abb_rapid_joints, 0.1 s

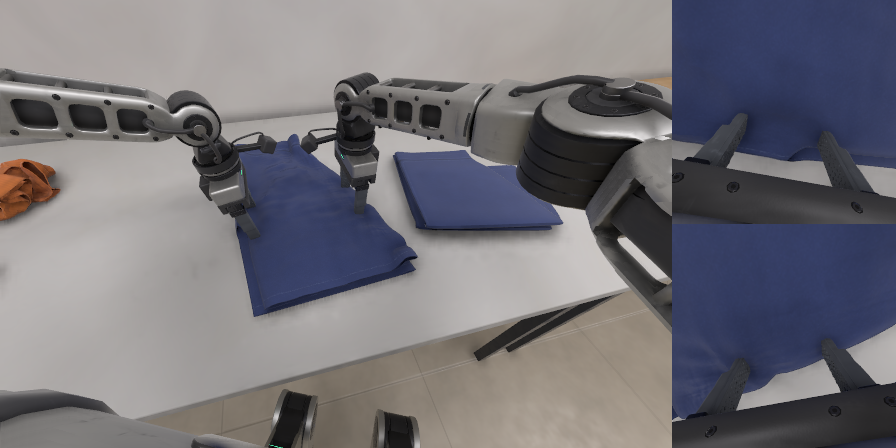R joints 92 -8 -106 46 -78 80 -65, 531 51 821, 0 0 -100, 89 46 0, 79. L joints 110 56 -124 109 -82 63 -15, 430 245 822, 6 -12 -99, -88 -47 0, 79. Torso joints 318. Base. Head 10 48. Camera 118 14 1189, 66 12 -74, 17 -98 0
T_ROB_R: MoveAbsJ [92.0,-7.7,-105.8,46.5,-77.6,79.8,-64.5], vmax, fine, tool0;
T_ROB_R: g_MoveTo 78.6;
T_ROB_L: MoveAbsJ [110.2,56.0,-123.9,108.8,-82.2,63.3,-14.7], vmax, fine, tool0;
T_ROB_L: g_MoveTo 79.2;
Set_torso [317.5];
Set_base [0.0,0.0,0.0];
Set_head [10.0,48.1];

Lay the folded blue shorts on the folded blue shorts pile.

T_ROB_R: MoveAbsJ [91.8,-7.8,-105.9,46.3,-77.7,79.6,-64.6], vmax, fine, tool0;
T_ROB_L: MoveAbsJ [109.8,55.9,-124.0,108.6,-82.4,63.0,-14.7], vmax, fine, tool0;
